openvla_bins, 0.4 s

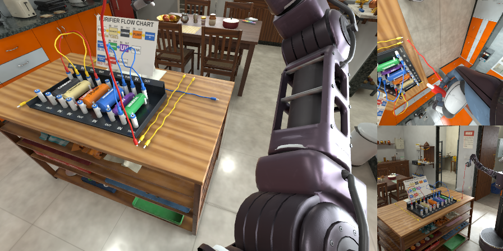R -104 -274 363, -56 -30 77, -54 84 -6, 2, tips 14 28 90, 16 48 92, 5 38 53, -8 36 47, -18 35 42. Base. Head -41 46. Camera 615, 0 -70 -72

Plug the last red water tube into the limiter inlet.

128 128 128 128 128 128 0 128 128 128 128 128 128 128 128 128 128 128 128 128 128 128 128 128 128 128 128
